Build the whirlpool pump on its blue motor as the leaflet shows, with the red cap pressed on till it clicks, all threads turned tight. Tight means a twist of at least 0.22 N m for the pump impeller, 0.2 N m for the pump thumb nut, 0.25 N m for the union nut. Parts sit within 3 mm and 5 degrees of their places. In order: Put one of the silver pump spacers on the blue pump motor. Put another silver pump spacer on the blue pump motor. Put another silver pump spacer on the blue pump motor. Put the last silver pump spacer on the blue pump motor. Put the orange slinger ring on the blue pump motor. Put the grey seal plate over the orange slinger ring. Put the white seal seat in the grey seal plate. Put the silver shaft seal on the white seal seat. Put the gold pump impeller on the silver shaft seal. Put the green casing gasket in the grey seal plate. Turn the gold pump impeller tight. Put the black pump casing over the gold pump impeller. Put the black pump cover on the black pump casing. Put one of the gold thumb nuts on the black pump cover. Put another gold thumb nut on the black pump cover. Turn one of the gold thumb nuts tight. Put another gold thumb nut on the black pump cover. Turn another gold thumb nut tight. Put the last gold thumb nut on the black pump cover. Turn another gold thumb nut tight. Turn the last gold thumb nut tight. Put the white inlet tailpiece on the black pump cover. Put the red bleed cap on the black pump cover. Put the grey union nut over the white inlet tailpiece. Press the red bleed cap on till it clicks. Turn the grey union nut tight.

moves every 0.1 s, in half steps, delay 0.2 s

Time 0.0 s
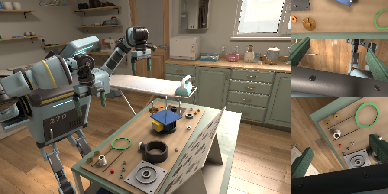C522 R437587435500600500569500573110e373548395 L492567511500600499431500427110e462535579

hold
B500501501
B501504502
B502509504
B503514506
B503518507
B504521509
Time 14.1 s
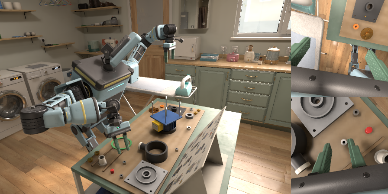C522 R469638419525587458414500449033e387583408 L541566587500600499449500414110e497535646

R500502502
hold
hold
R502518500
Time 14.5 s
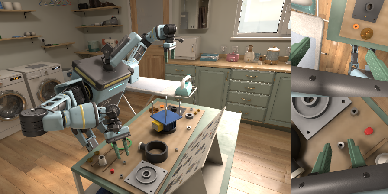C522 R469641419525587458414500450033e387584408 L541566587500600499449500414110e497535646

R502536498
R500540498
R500534500500500500474
R500520500
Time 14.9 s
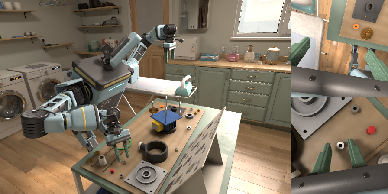C522 R469647418525587458414500450033e388586408 L541567587500600499449500414110e497535646

hold
hold
R500496500
R500476500
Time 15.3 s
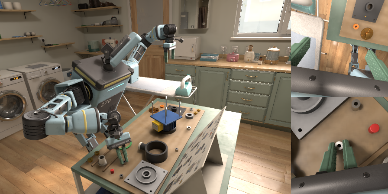C522 R469650418525587458414500450014e389587408 L541567587500600499449500414110e497535646

R500454504502498500500
R510438521502492502500e504472502
R523432542502484502500e526466503
R535434567500480502500e549462503
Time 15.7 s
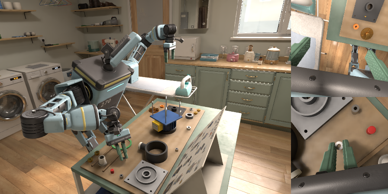C522 R470641420526588459415501447014e388584408 L541566587500600499449500414110e497535646

R543440586502478502500e567454507
R548442593502478502500e578450512
R550440595502476502500
R548442595502476502500
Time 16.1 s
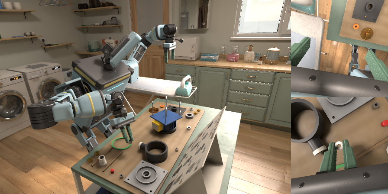C522 R479627438531588465425500434014e402574410 L541567587500600500449500414110e497535646

R548442595500478500500
R548440593500478498500
R548440593500476500500e571452543
R548440593500476500500e568450549
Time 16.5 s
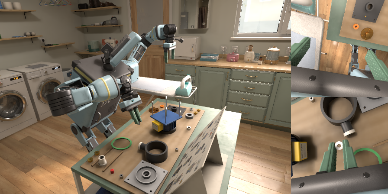C522 R490614459536589471437500422014e420564417 L541567587500600500449500414110e497535646

R550440595500478498500e566456551
R548444591500478498500e560460554
R543448586500478498500
R535466569500482496500
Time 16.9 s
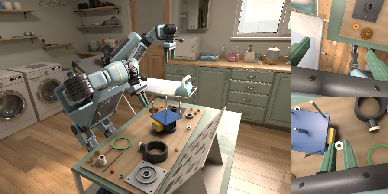C522 R500600480541588477452499412014e435554429 L541566587500600500449500414110e497535646

R525488550500488498500
R515512527500492498500
R507528511500494498500
R502522504
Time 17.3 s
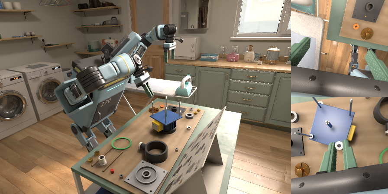C522 R506597492544588481461500408014e442552436 L541567587500600500449500414110e497535646

R500508500
hold
hold
hold
hold
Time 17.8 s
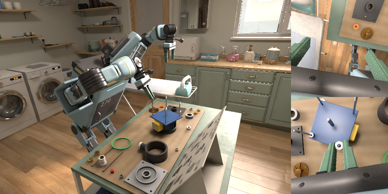C522 R506600492545587482462500407014e443553436 L541567587500600499449500414110e497535646

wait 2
R500500498
hold
R500500500
hold
R500504502
R498512504500498498500
R498518504
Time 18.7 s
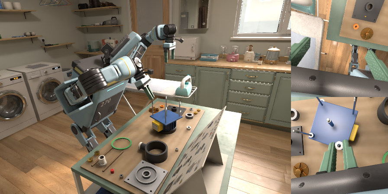C522 R506600492545587482462500407014e443553436 L541567587500600499449500414110e497535646

R500520502
R500530500
R500546500e508516497
R500558500e510520497
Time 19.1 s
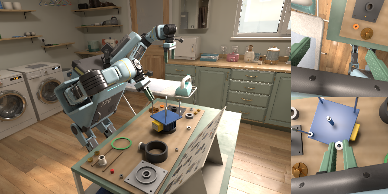C522 R506604493546587482463500407014e444556435 L541567587500600499449500414110e497535646

R500564500e514528497
R500566500e514528497
R500562500e514530497
R498548500
